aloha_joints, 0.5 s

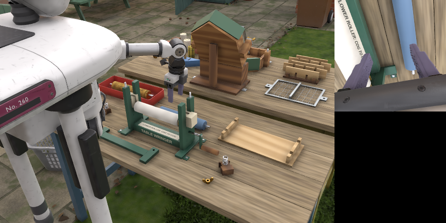R joints -48 100 98 91 84 85 51, 794 53 948, 0 9 -100, 100 -5 0, 64. Torso joints 677. Base. Camera -217 -623 1636, 69 49 -53, 55 -83 -6
[-0.845, 1.743, 1.709, 1.591, 1.472, 1.491, 0.887, 0.59, 0.677, 0.000, 0.000, 0.000]

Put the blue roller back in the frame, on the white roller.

[-0.803, 1.596, 1.765, 1.329, 1.505, 1.390, 1.099, 0.59, 0.677, 0.000, 0.000, 0.000]
